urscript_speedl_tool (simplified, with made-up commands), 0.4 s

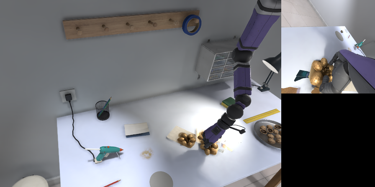R 413 878 660, 1 99 16, -82 10 -56, 19, tips 17 21 105, 17 74 106, 6 36 87, -9 31 78, -18 32 70. Base. Camera 904, 2 63 78, 100 -4 0

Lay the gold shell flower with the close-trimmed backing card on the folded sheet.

speedl(in_tool([0.000, 0.001, 0.024, 0.00, 0.00, 0.00]), a=5)
rq_move(204)
set_thumb([0.000, 0.000, 0.000])
set_index([0.000, 0.000, 0.000])
set_middle([0.000, 0.000, 0.000])
set_ring([0.000, 0.000, 0.000])
set_little([0.000, 0.000, 0.000])
set_base([0.000, 0.000, 0.000])
